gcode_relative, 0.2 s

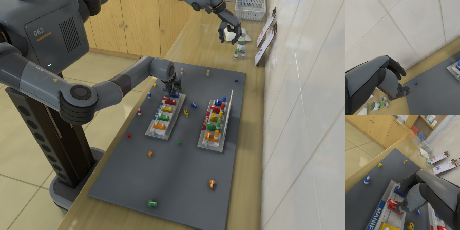R 430 237 77, 0 -1 -100, -3 100 -1, 30, tips 15 19 125, 25 66 124, 6 66 124, -13 40 67. L 606 502 251, 0 0 -100, -98 -21 0, 30, tips 17 -24 123, 26 -70 125, 6 -70 125, -13 -40 67. Base. Camera 786 -545 755, -29 66 -69, 92 40 0

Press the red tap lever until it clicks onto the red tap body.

T1 G91 G1 X1.6 Y-1.8 Z-7.8 A0.0 B0.0 C0.0 S13.2
T1 M100 (thumb) 1.0 5.1 -1.0
T2 G91 G1 X0.0 Y0.0 Z0.0 A0.0 B0.0 C0.0 S30.1
